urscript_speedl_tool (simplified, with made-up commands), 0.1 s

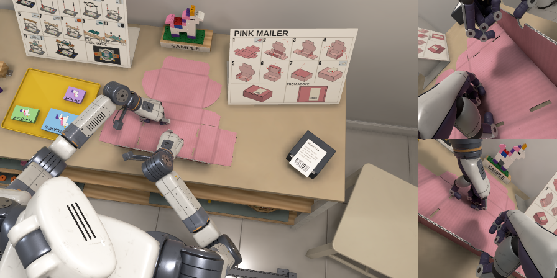R -140 1274 441, 1 100 6, 21 -6 98, 24, tips 15 19 106, 16 74 108, 6 44 74, -10 40 66, -21 39 60. L -198 1334 566, 0 100 2, -99 0 13, 21, tips 14 -22 105, 17 -72 105, 6 -44 73, -10 -41 64, -22 -40 58. Base. Camera 1330, 0 94 35, 100 0 0

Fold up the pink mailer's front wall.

right: speedl(in_tool([-0.012, 0.088, 0.031, 0.06, 0.00, -0.18]), a=5)
right: rq_move(196)
right: set_thumb([0.000, 0.000, 0.000])
right: set_index([0.000, 0.000, 0.000])
right: set_middle([0.000, 0.000, 0.000])
right: set_ring([0.000, 0.000, 0.000])
right: set_little([0.000, 0.000, 0.000])
left: speedl(in_tool([0.000, 0.000, 0.000, 0.00, 0.00, 0.00]), a=5)
left: rq_move(192)
left: set_thumb([0.000, 0.000, 0.000])
left: set_index([0.000, 0.000, 0.000])
left: set_middle([0.000, 0.000, 0.000])
left: set_ring([0.000, 0.000, 0.000])
left: set_little([0.000, 0.000, 0.000])
set_base([0.000, 0.000, 0.00])
